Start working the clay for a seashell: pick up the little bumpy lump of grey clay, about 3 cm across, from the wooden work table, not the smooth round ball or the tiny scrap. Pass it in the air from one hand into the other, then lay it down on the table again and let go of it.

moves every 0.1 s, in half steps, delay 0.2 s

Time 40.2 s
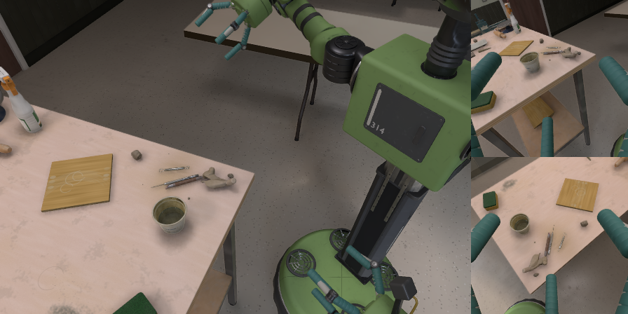C549 R487604428426550454434461564102e538616510 L538645313440507580577478560102e631666295

hold
R496506500502498500500 L498500504502498498500
R488516501506496502500 L493502510504496494500
R476534502512490503500 L482504521511492489500
R462554503520486505460 L474506532515488481460
R448576504526480506460 L463508543522482476460
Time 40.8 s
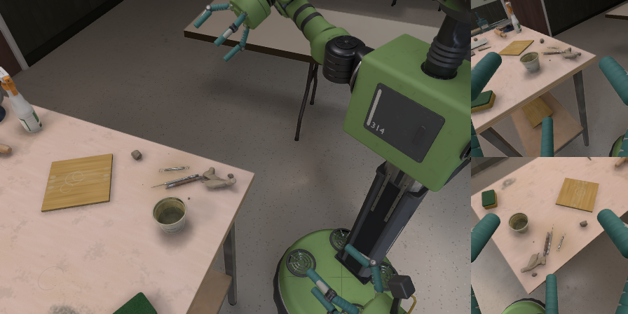C549 R485606428427550454433460563102e538616511 L537645314439507579576475560102e631666295

R435590505529478508460 L456508551524480474460
R429600505529476508482 L452510555524478472465
R425602507531476508500 L450510558526478472500
R425604507531476508500 L450512558526478470500
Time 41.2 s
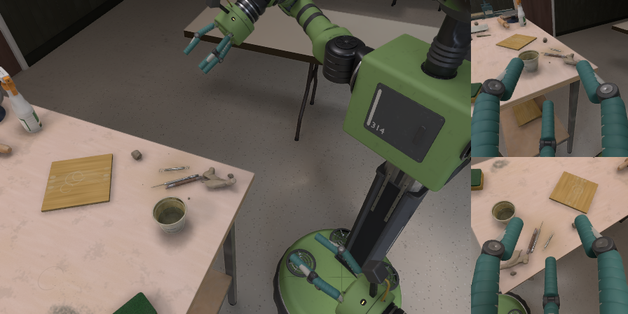C549 R476619428430554454429448547057e543616512 L530647321432506573565457563056e632668296

R425606507531476510500 L450512558526478470500
R425606505531476510500 L450512556526478470500
R427606505531476510500 L450512558524478472500
R427606507531476508500 L450512558524478472500
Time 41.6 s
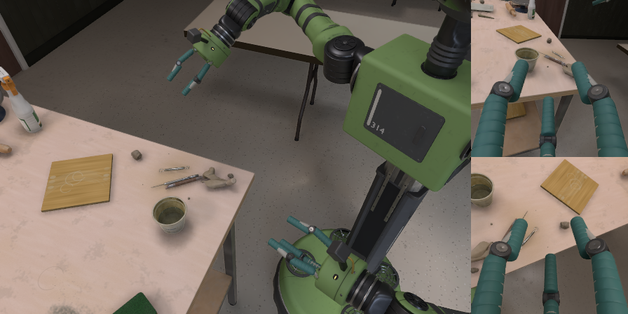C549 R462639429434560455426436523053e540616511 L520649333424509564544435562052e630668296

R427608509531476508500 L450510558526478472500
R427608509531476508500 L450510558526478470500
R429608509531478508500 L450510558526478470500
R431606509531478508500 L452512559526478470500
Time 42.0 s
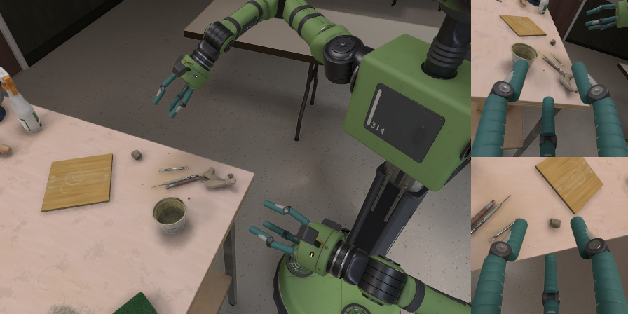C549 R451655430437564457428431503053e534616509 L513651342418513556526422556052e625665295

R433602509531478508500 L454512557526478470500
R437594509529478508500 L458510551524480472500
R445584508527480508500 L461508541522480476500
R458564505521484508500 L470508532518484479500
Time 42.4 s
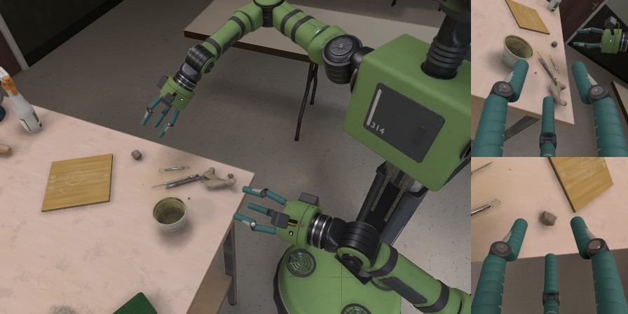C549 R437676432440570461433429477053e521621501 L503653354415521548502410543052e611668300

R470544502516488505500 L478506522513488485500
R484526501510492503500 L489502513509494491500
hold
hold
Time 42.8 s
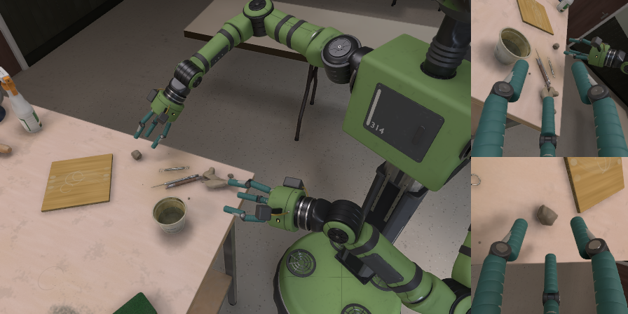C549 R431685433441572464438430464053e517624498 L499654358413526543490407535052e605672306

R500500500
hold
hold
R494504498
R487510491
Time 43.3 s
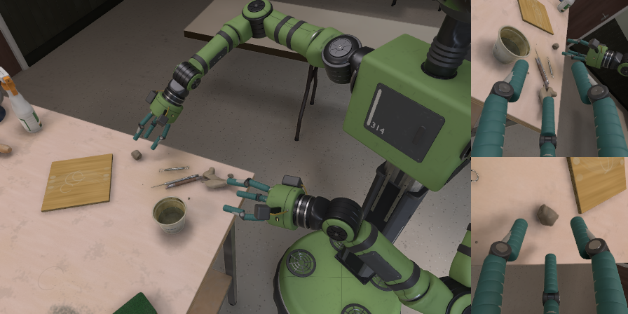C549 R431686433441572464438431463053e516625497 L499654358413526543489407534052e604672307

R479518484
R471526480500502502500
R467530480
R469532482500502502488
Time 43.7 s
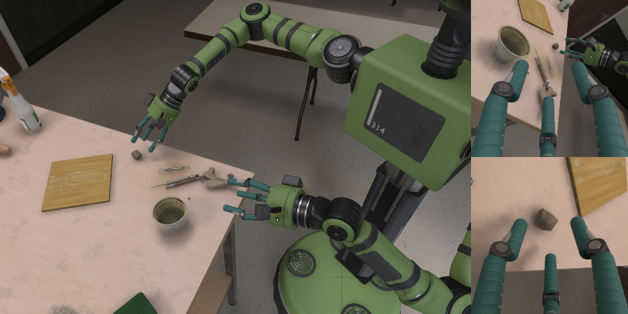C549 R428688431441572464438431463053e514626495 L499654358413526543489407534052e604672307

R475528486500500500500
R483524491
R490516495
R496510498
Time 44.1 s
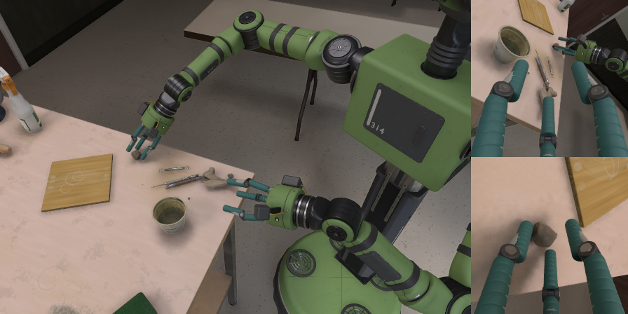C549 R423693428440572464438430463041e510630491 L499654358413526543489407534052e604672307

hold
R500504498
hold
R500504498500500500481
hold
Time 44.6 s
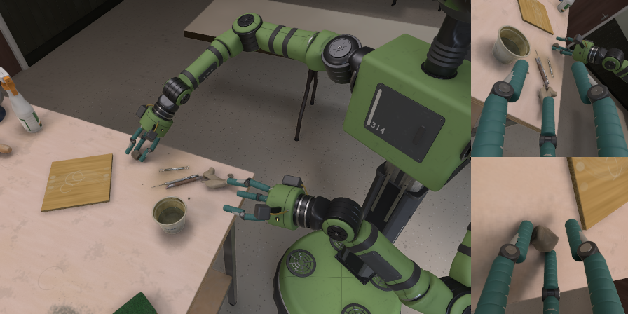C549 R422695428440572464439430463040e509631489 L499654358413526543489407534052e604672307

R498502500
hold
hold
hold
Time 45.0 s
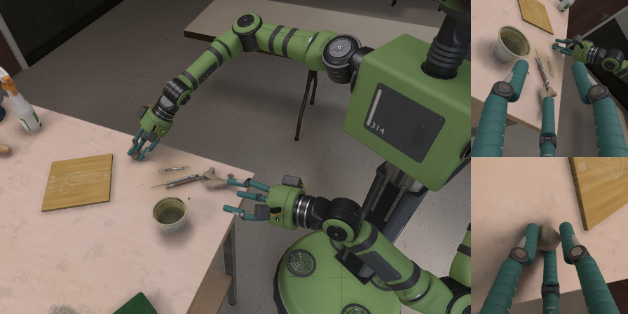C549 R423695428440572464438430463026e509632489 L499654358413526543489407534052e604672307

hold
R500500500500500500506
hold
hold
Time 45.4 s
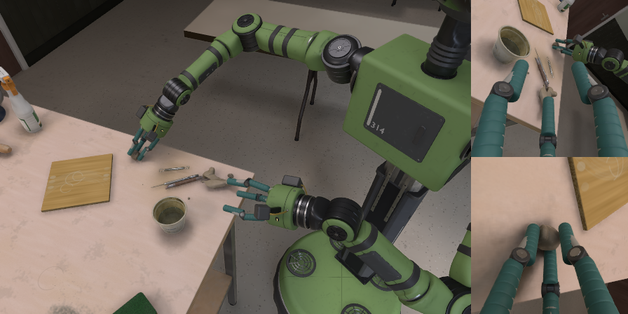C549 R422695428440572464438430463025e509632489 L499654358413526543489407534052e604672307

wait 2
R500492500
R502480498
R506462494496498498500
R515448489492494493500
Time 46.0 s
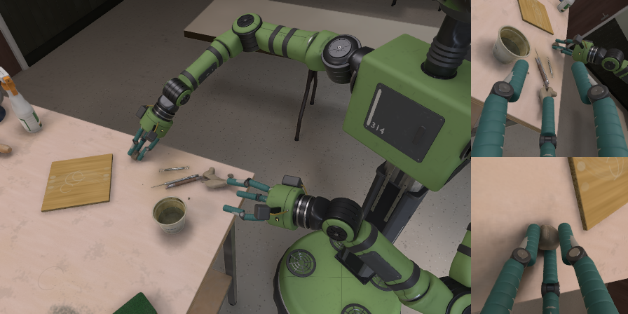C549 R422695428440572464438430463023e509632489 L499654358413526543489407534052e604672307

R528436478487490487500
R543430467481484481500
R555430456476480476500
R562434450474478474500
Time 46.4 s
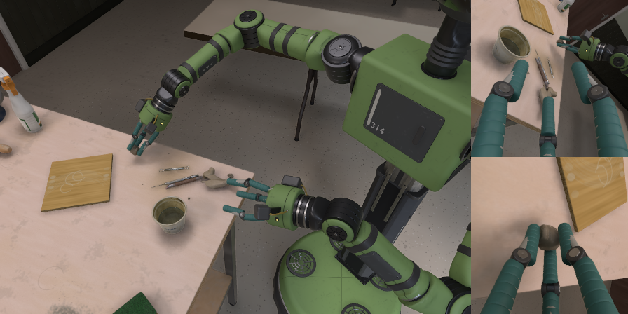C549 R425687426444572460437431464023e510629491 L499654358413526543489407534052e604672307

R568444447472476474500 L498502502
R568452445472476474500 L496502506502502498500
R570466445470476472500 L491504511506506496500
R570474445470476472500 L487506519509510493500
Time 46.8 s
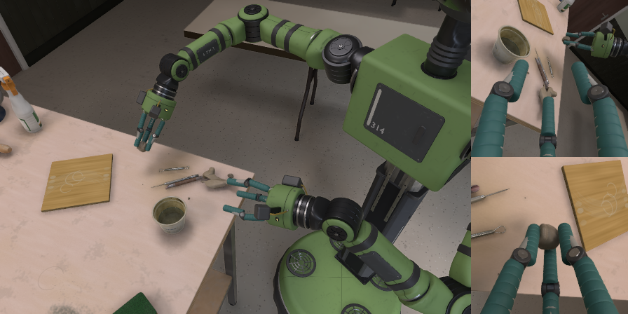C549 R435675418460572443432435466023e512626493 L499654358413526543489407534052e604672307

R570482445470478472500 L482508523513512491500
R570482445470478472500 L478508526513514489500
R570482445472478472500 L478508528515514489500
R570480447472476472500 L478508530513514491500
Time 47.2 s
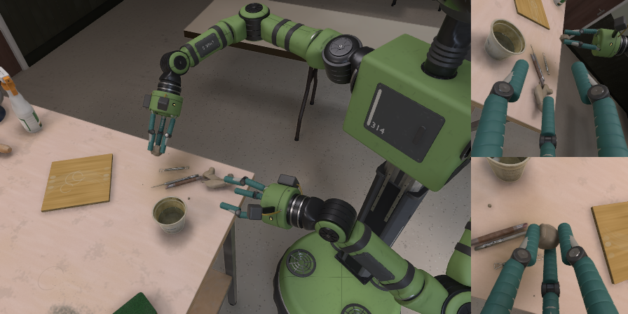C549 R449670407483564425426442467023e512626494 L496655362417527549487405529052e600671308

R570480447472476472500 L478508530513514491500
R568480447470476472500 L478508528513514491500
R568480449470478474500 L476508528513514489500
R566482451472478474500e485512485 L478508528513514489500
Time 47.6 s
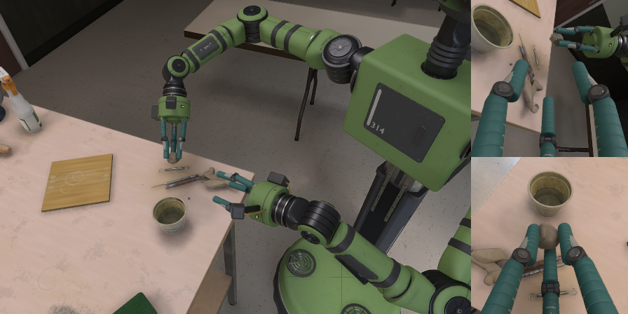C549 R460667399502553415421448466023e511627493 L493657366423527557484404524052e596669310

R559482458474480476500e483510481 L478508526513512489500
R549484463478480478500 L482508525513512491500
R536488475483486483500 L485506519511510493500
R525494482489490487500 L489504513508508495500
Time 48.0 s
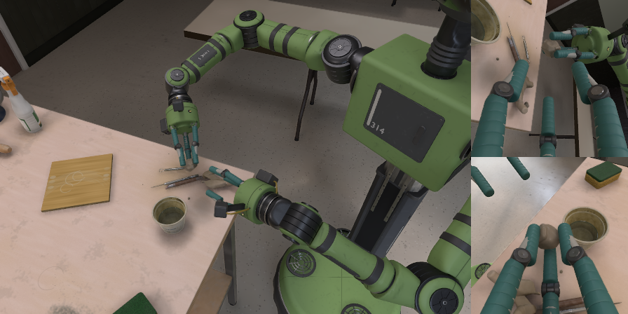C549 R472663389523534409418456463023e508630489 L488658372431527567478404517052e589668314

hold
R506498496496498498500 L498500504
hold
hold
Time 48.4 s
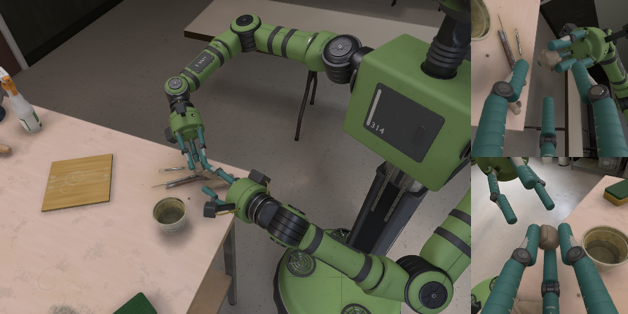C549 R476662386530526408417459461023e507631487 L486659374435526571476404513052e587667316

hold
L493502508
L487506515
L478508526
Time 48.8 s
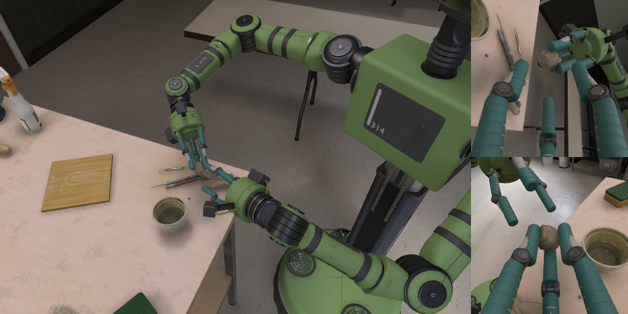C549 R476662386530526408417459461023e507631487 L486659375435526571476404513052e587667316

L472510530
L470510532
L472510528500500500490
L480510523
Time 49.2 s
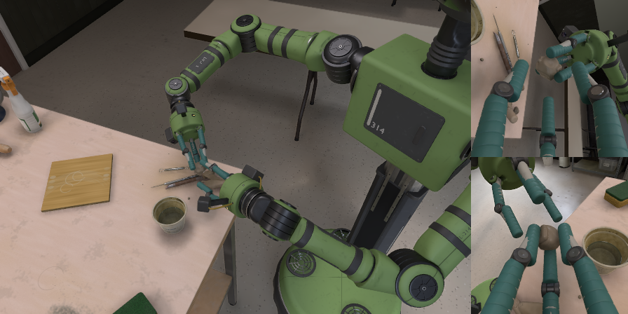C549 R476662386530526408417459461023e507631488 L482660379435526571476404513052e584667319

L487506517
hold
hold
hold
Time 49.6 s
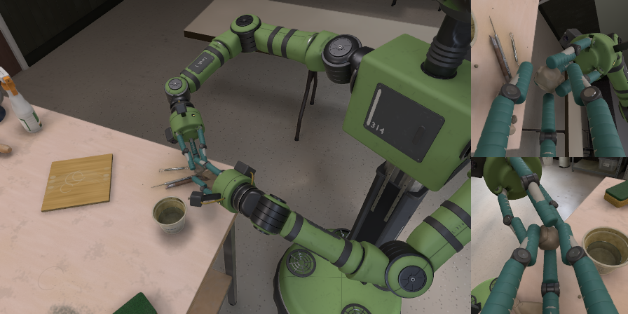C549 R476662386530526408417459461023e507631488 L479662383435526571476404513042e581666323

L500500500500500500479
hold
hold
hold
hold
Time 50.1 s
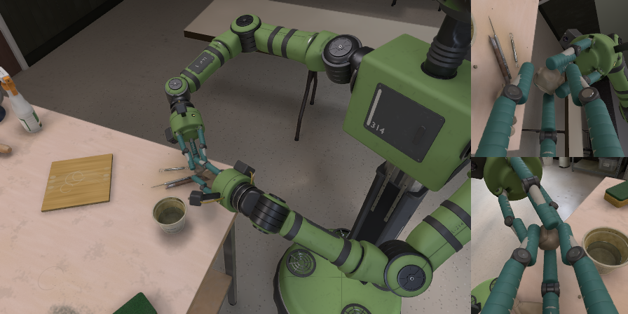C549 R476662386530526408417459461023e507631488 L479662383435526571476404513032e581666323

hold
R500502498500500500523 L500498500500500500494
hold
hold
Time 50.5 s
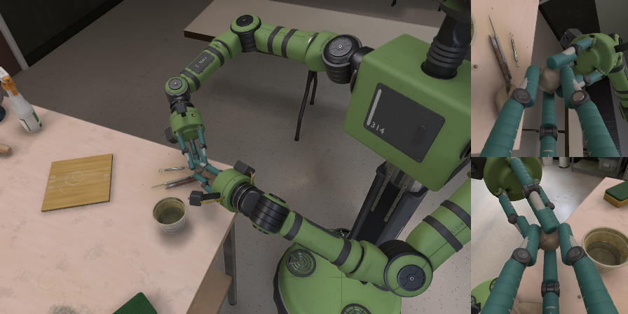C549 R476662386530526408417459462023e507631488 L479662383435526571476404513026e581666323

R500500500
R500498506
R497494516
R492490529500500500512 L500500500
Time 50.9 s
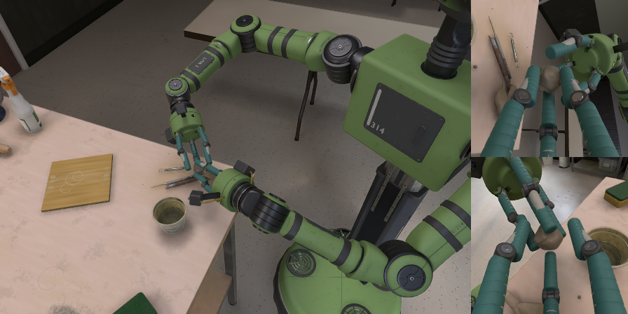C549 R476662386530526408417459462046e507631487 L479662383435526571476404513025e580666323

R485486545 L500500500498498498500
R479484561504506500514 L500504500492496493500
R477484572508516499500 L502508500483494487500
R480484575512528499500 L502526500475490480500
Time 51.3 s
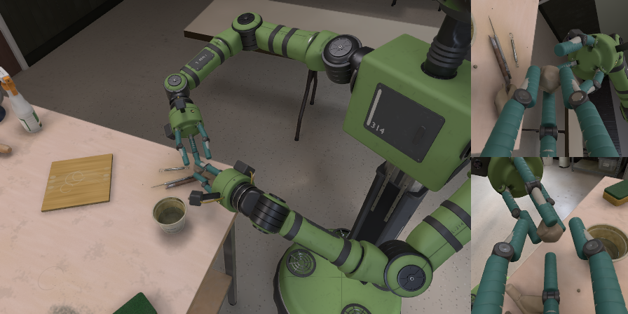C549 R475660390530526408417459462056e509630489 L479662383435526571476404513024e580666323

R485488569514536499500 L504552500470488474500
R488490559516540499500 L506582500468486472500
R490496551518540499500 L504604498466486471500
R491498545518540497500 L502614498468486474500
